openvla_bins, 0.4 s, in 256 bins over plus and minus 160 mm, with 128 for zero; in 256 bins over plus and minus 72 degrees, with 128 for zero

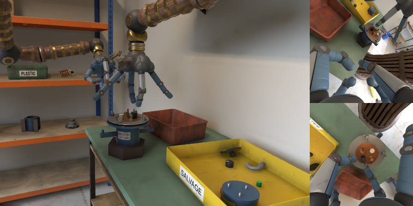R -72 -10 911, -3 98 21, -37 -21 90, 41, tips 0 -33 179, 146 0 158, 0 28 179, -141 0 162. L -221 -81 1149, 32 79 -52, 32 -61 -73, 14, tips 0 0 178, 34 0 132, 0 -34 132, -34 0 132. Base. Camera 401, 4 -97 -22

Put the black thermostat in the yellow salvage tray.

125 126 132 128 128 128 39 128 132 126 127 128 129 128 121 125 129 128 129 128 128 128 128 128 128 18 128 128 128 128 128 128 128 128 128 128 128 128 128 128 128
